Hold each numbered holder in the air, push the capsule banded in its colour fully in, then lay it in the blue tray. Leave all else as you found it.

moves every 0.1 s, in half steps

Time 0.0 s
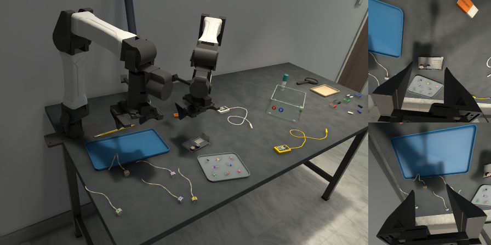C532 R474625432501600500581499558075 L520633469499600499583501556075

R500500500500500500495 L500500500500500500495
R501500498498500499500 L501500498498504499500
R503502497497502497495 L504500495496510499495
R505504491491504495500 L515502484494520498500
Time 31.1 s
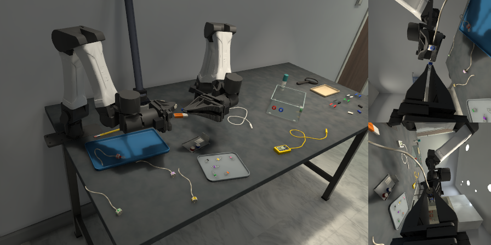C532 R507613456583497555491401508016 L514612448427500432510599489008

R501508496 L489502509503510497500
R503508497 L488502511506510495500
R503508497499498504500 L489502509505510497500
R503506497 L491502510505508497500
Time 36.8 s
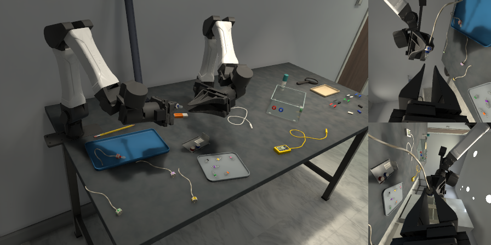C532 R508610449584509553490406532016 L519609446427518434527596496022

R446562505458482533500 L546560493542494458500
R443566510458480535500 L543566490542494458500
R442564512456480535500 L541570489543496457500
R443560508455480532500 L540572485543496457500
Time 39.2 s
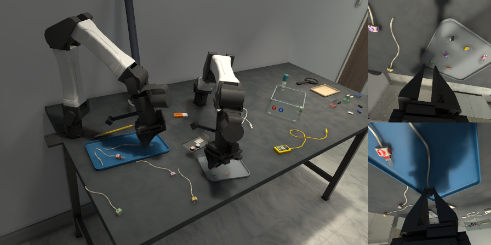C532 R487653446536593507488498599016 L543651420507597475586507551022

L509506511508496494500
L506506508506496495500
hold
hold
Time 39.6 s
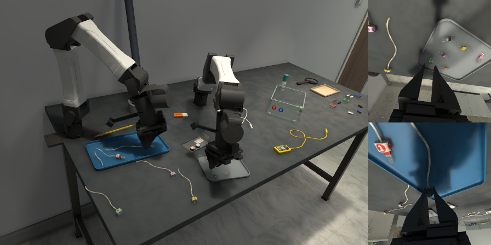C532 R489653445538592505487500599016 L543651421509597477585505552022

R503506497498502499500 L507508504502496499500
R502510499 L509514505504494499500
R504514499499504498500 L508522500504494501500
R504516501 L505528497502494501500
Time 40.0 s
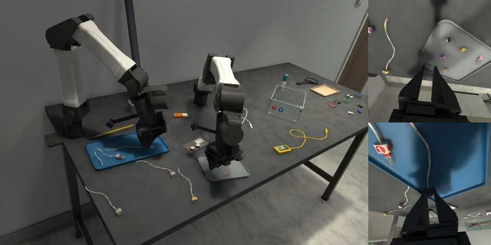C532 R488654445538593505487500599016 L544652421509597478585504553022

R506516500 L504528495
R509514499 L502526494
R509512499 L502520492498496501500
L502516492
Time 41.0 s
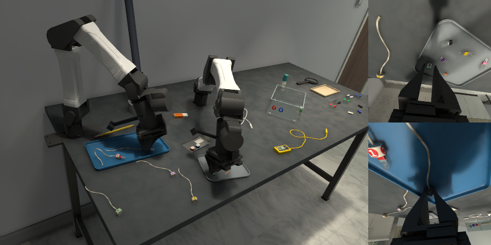C532 R489657445539592505488500599016 L544656421509597479584504554022

L487508500
L489510501502500501495
L494512506504498501500
L496510505
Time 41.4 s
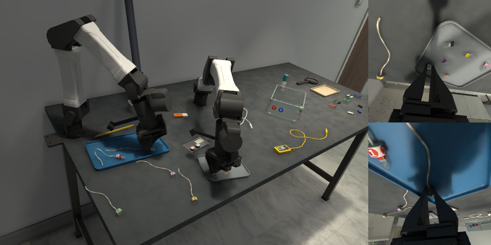C532 R489657445539592505488500599016 L543657421508597479584504554012

L498506501502498501500
R502502499501502498510 L498506501502498501497
R502502499501502498507 L498506501502498501497
L498504501502498501497
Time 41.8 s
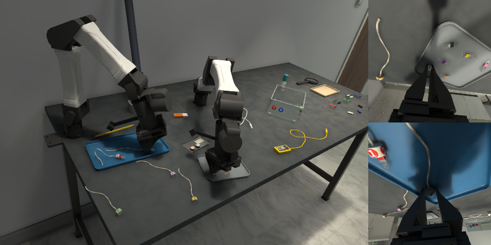C532 R489657445539592505488500599023 L543658421508598480584504554009

hold
R504498501501502498507
R502492501500500500500
R499480498502498501500
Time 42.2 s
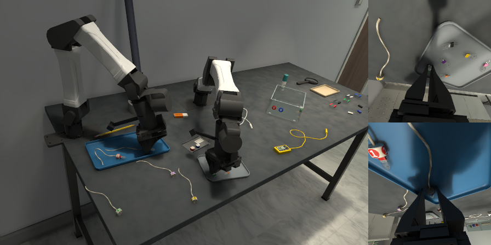C532 R489657445539592504488500599030 L543657421508598480584504554008

R494464486502502501500
R488450471504506501500 L499502502
R481448452503514503500 L498490506
R476452441503522505500 L497476510498500499500
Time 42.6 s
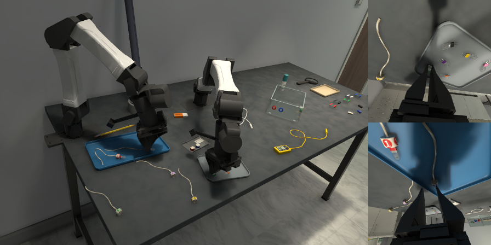C532 R490650440541591503492500600030 L543657421508598480584504554008

R474462429504524507500 L496458511494510494500
R471470422504526507500 L497442510488520486500
R473478418505524506500 L499440502479530479500
R475484419503522505500 L504444495473538473500
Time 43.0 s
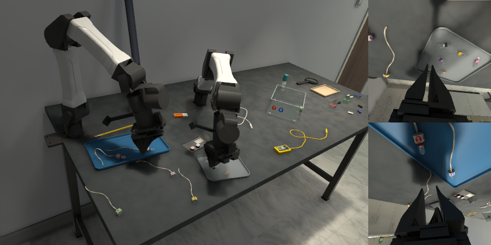C532 R487645428540591497507500600030 L542651424510597477587503549008

R476488420503520505500 L506452494469540470500
R479492418503520503500 L507452490466542469500
R478496414503520503500 L506454487464542468500
R479498412504520501500 L504454487461542469500
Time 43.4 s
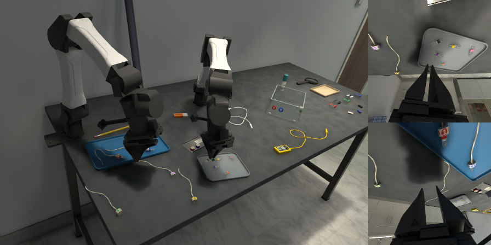C532 R484643414539592492520500598030 L541645427516592465595496532008

R479502412504518501500 L503452484459542469500
R481504411502518501500 L502452486459542469500
R481508411502522501500 L500450485459542469500
R484512409502526501500 L498450487459540469500
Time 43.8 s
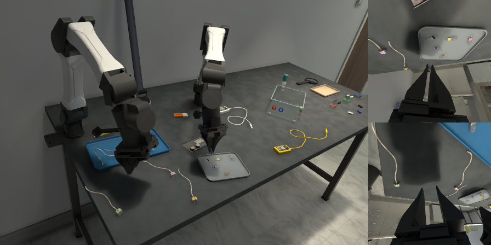C532 R481643400537592488532499595030 L540640429518584449598488515008

R486514408500528500500 L497448489459540469500
R488516409500530500500 L494448492459540469500
R488518409500532500500 L492446493459542469500
R488520409498534499500 L489446495459544471500
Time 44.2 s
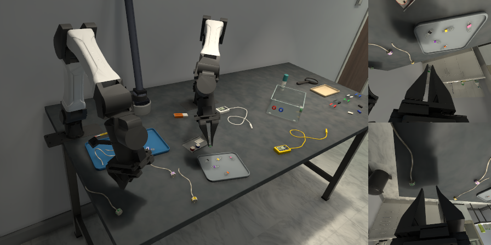C532 R479646386535592484545499590030 L538635432517573434597477499008

R489524419498534499500 L487444496461544471500
R491526434498534499500 L486444498461542471500
R492526451498532499500 L482444499461544471500
R495524469498528499500 L479446502461544471500
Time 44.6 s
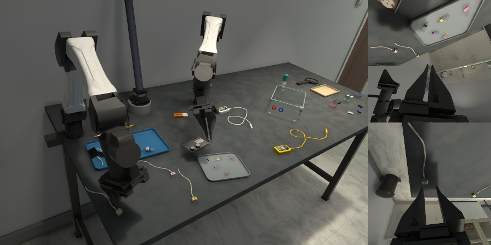C532 R477650376532593479557499582030 L537630435512560421592464486008

R498516480 L478446504461542471500
R500510487498516499500 L478444504463542472500
L480448502466536475500
L482452499471532479500
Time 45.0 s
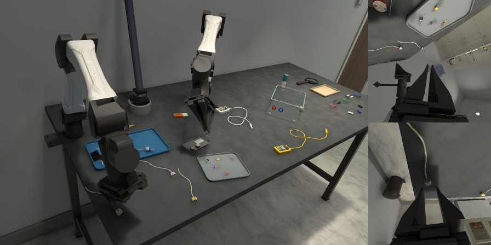C532 R477651374530592476563499577030 L535625438503548412583450476008

L485462495477524485500
L489472495483518488500
hold
hold
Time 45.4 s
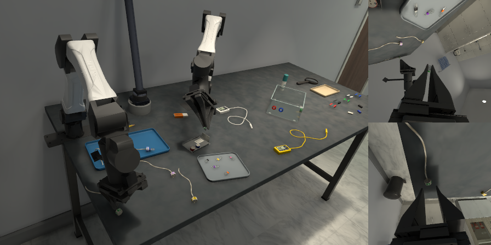C532 R477651374530592476564499577030 L533622438498541409578443473008

hold
hold
R497508495498500499500
R495514494498498501500
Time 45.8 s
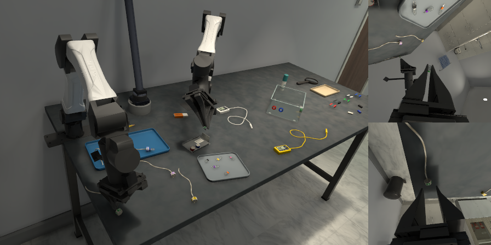C532 R477651374530592476564499577030 L533621438498540408577442473008

R494524494
R494530494
R496532493
R500528494
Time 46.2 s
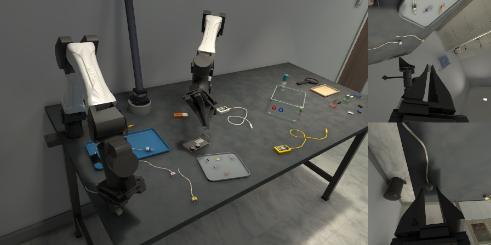C532 R475655375529593477564499577030 L533621438498540408577442473008

R503522490
R503516490
hold
R502506492496498499500
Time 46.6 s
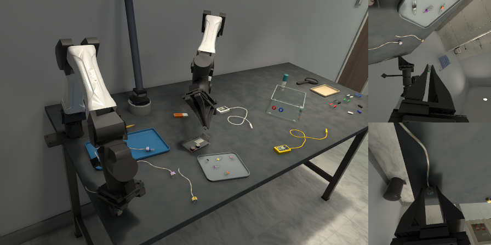C532 R475658374529593476564499577030 L533621438498540408577442473008

hold
hold
R499502496498498499495
hold
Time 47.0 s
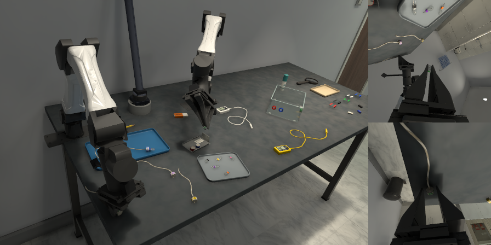C532 R476658374530592476564500577026 L533621438498540408577442473008

R499502496498498501495
hold
R501502498498498501495
hold
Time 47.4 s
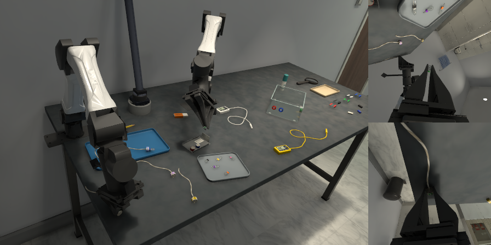C532 R476658374530592476564500577016 L533621438498540408577442473008

R499502496498498499495
hold
R501500498498500499495
R501488504500500500504 L498496499497506497500
R502472513502502499500 L500498500495508494500
R503448524512502493500 L498496501491518489500
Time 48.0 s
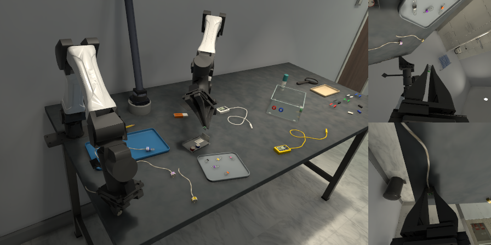C532 R476657374530592476564500577016 L533622438497540408576442473008

R507428538523502486500 L494492500484526485500
R512420556534502477500 L490484499479534481500
R515422580545500470500 L484478497473540479500
R518426604552498468500 L478470495470544476500
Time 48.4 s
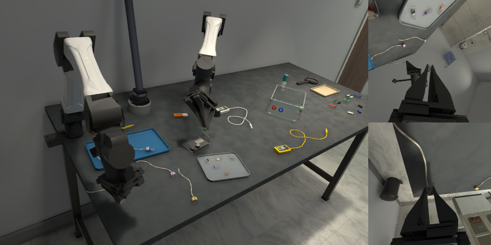C532 R477646377538591482564489576016 L534623440490536407569435468008

R524428620557498465500 L474466496468546476500
R531428631557496463500 L470464497468546476500
R535428638558496461500 L468462501468548476500
R538430643558496461500 L465460504468548476500
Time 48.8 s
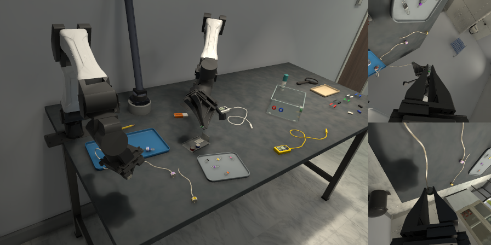C532 R481637392552585502558463572016 L532622440477528407556425463008

R539432648556498461500 L463460505468548476500
R543434647554498460500 L460462509468548474500
R546436644552498459500 L459464511468548474500
R550442639552498459500 L459466512468548474500
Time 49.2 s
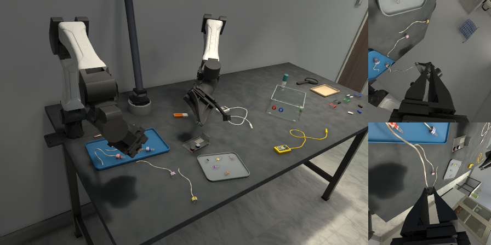C532 R485629412565573522548438562016 L529619441461521410540416463008

R553444633551500457500 L459466512468548474500
R555446628551500457500 L456468514470548474500
R555446621549500456500 L455470516470548474500
R557446609549500456500 L453472517470548474500
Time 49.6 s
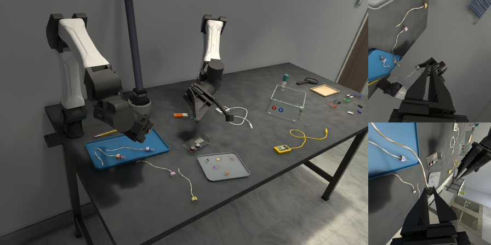C532 R491624433574554539536419546016 L525616443447516417524409467008

R558450599549500456500 L453478517470546474500
R558452585547500456500 L453482517472546475500
R559452572548500454500 L455488518474546475500
R560450556544502453500 L455488516474546475500
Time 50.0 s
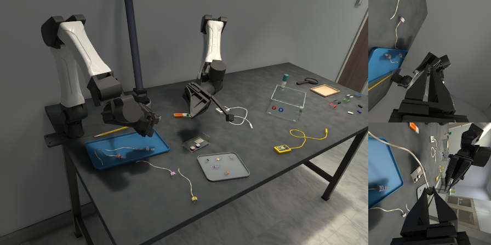C532 R496622449581533549523406524016 L520614445433514427508404474008

R559446541540502452500 L455490516476544476500
R551438526533502454500 L460498515479540479500
R540434514524502455500 L464502514482534482500
R525434508514500460500 L473504513487526488500
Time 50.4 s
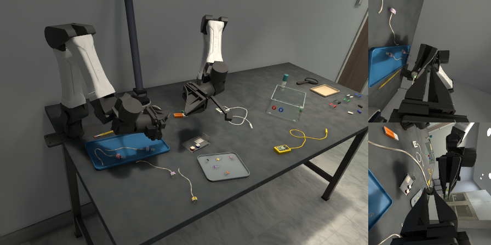C532 R503622455585511552512401503016 L515612446423514438495401484008

R513444504507500469500
L488502507495512494500
hold
hold
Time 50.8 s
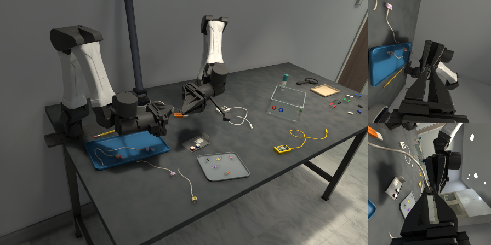C532 R505616455585500552500400500016 L513612447420514442491401488008

hold
hold
R499500502 L497500503498504499500
R499502502502498501500 L497496503494504500500
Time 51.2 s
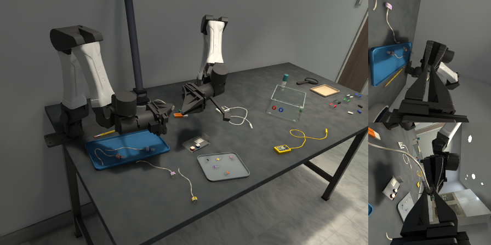C532 R505615455585499552498400500016 L513613447419515443490401488008

R500502500 L494496505494506500500
R502500499 L493496504494508500500
R503498497502498501500 L493494504494508500500
L493494504494508500500
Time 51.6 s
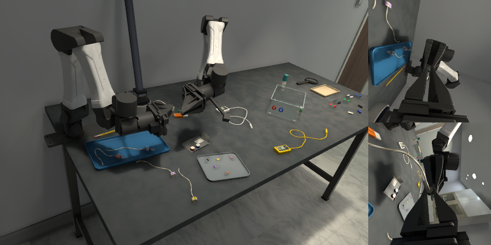C532 R505615455585499552499400499016 L512613447418514444491401489008

R502496499 L493494504
hold
hold
hold
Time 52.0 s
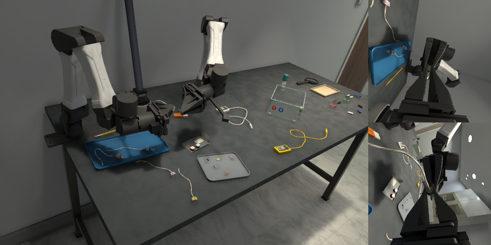C532 R506615454585499552499400499016 L512613447418513445491401490008

L497496503
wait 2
R504496499504500501500
R507494496506504502500
R510492495508506502500
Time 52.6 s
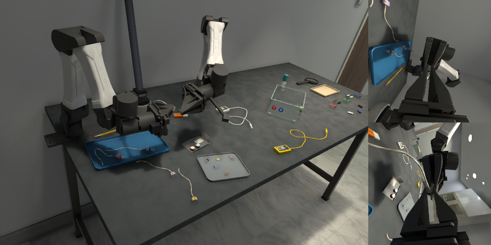C532 R506615454585499552500400498016 L512613447417513445491401490008

R512492493506508502500
R513494491502510499500
R514496490499510498500
R515496486497512497500
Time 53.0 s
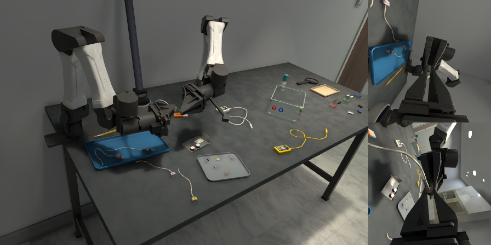C532 R507615453587498549500400497016 L512613447417513445491401490008

R518496481497516497500 L494496505496506501500
R523494473497520495500 L482498518499514504500
R529494465497526495500 L468500530501524504500
R528492464 L465500533503526505500
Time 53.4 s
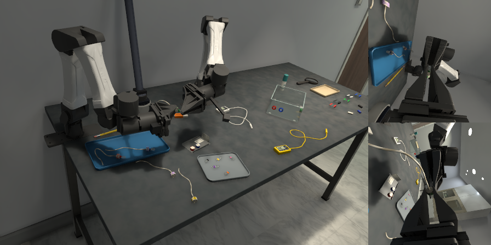C532 R509615452589498546499400497016 L511613447417513445491401491008

L465500531503526505500
R524492470499522498500 L467500532
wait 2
R531494453498528493500 L452504548506536508500
R541494433497536491500 L438504565509548511500
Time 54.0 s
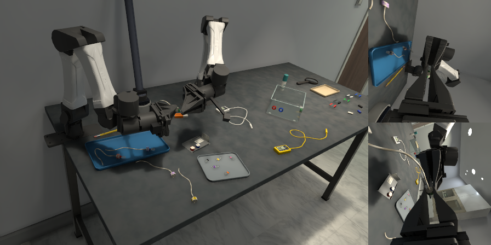C532 R509614452589498546499400497016 L511612448417513446491401491008

R552490413495546488500 L424504584510560516500
R558484400497558489500 L413502599511570518500
R558482399500562492500 L415502602513572519500
L418504598
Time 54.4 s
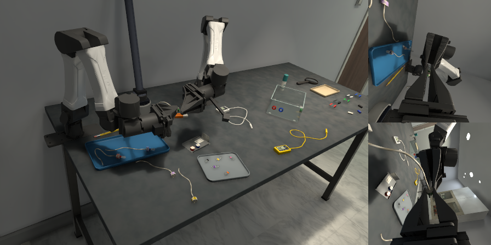C532 R510615450588496547496400500016 L510612448416511447492401492008

hold
R553486408504560495500 L423508594514566515500
R542490429503546497500 L440508574513554512500
R529494454501530496500 L458508548510538507500
R512498481501514498500 L480506525507522504500
R498500501500500500500 L498502506504508501500
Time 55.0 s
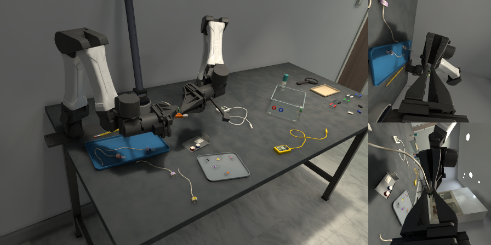C532 R509614451588496548495400500016 L511612448416512447490401492008

R488502511500494500500 L506498495500498500500
R485504516499490502500 L511496491498494499500
R485504516499490502500 L511496491498492499500
hold
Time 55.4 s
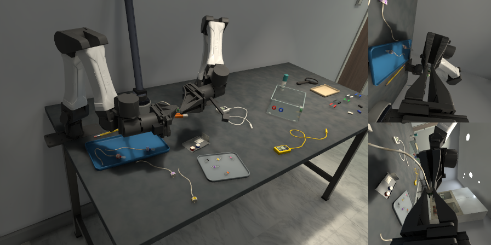C532 R508614452587496549495400500016 L511612448416513447490401492008

R488504511
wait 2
R494502505500496500500 L503496497498498499500
R498502499500498500500 L499496502499500502514
hold
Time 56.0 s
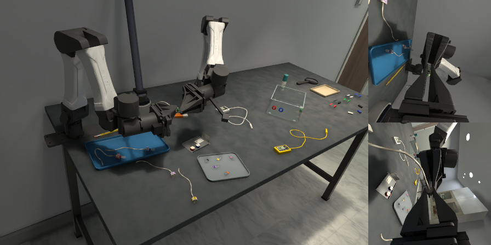C532 R508615452587496550496400500016 L511612448416513447490401491019

hold
R500498500498500499500 L499496502
L500496500500500500500
R498500499495498503500 L504498499504496499500
R494502498492498506500 L513502498511490499500
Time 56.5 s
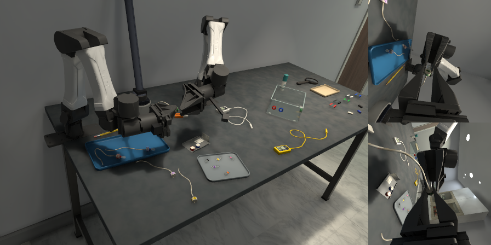C532 R508615452587496550496400500016 L511612448416513447490401491022

R485506493483494509500 L524506497521482498500
R475512492475492513500 L536512498534474498500
R469522493468488517500 L545520497545468497500
R462532495466486523500 L552530499552464495500
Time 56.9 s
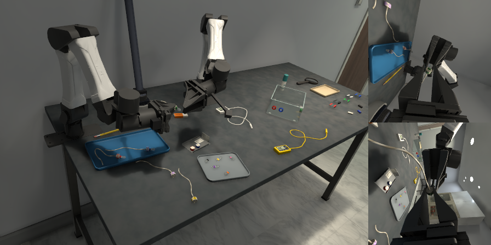C532 R507612450586502550495401512016 L514609447421517441490402485022

R457542495464484529500 L556544500556460494500
R451550497463486531500 L560554504559460493500
R443554501465484533500 L561560504561458493500
R438556504465484533500 L563560505559458493500
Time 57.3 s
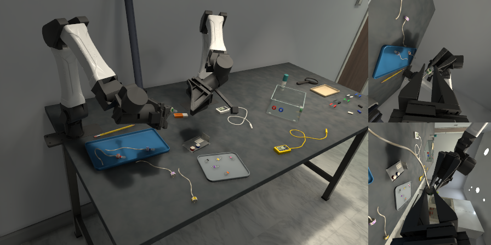C532 R503613447583519552501405532016 L521612446431531434492407464022

R437554502463484533500 L563558507559458493500
R435552501461484532500 L563562507557458490500
R437550502460484530500 L563562507557460490500
R437546502458482529500 L560564508555460490500
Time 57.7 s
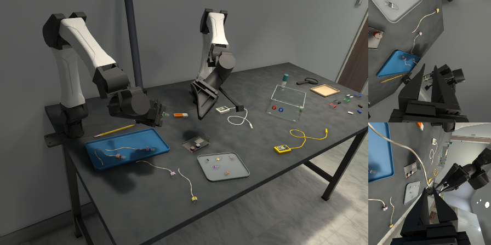C532 R497618446577537552508414550016 L529616444444548432497417444022

R440546498456482526500 L558564507555460492500
R443544495455482524500 L555564506555460492500
R447544490453484523500 L553562504553458491500
R450544487453484523500 L553562504553458491500
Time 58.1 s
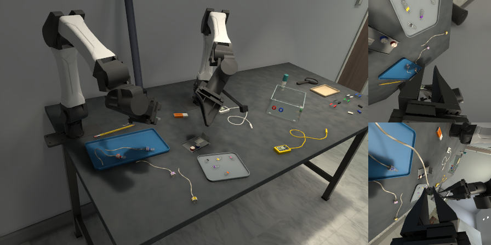C532 R491622445569554548512426566016 L535623443457564437505432427022

R452544485451484523500 L552562508551458490500
R455546482452484521500 L551562509551458490500
R461548478450486520500 L549562511552458489500
R466550475450486518500 L549560511552458489500
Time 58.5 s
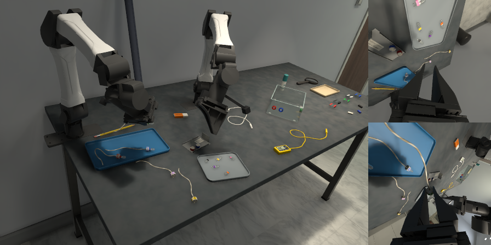C532 R486627444561569540512442581016 L542630441470578445516448416022

R469552472449486518500 L544560513552458489500
R471552470449486518500 L541558517552458489500
R476552470447486515500 L538558520551458490500
R478552468447488515500 L535558521551460490500
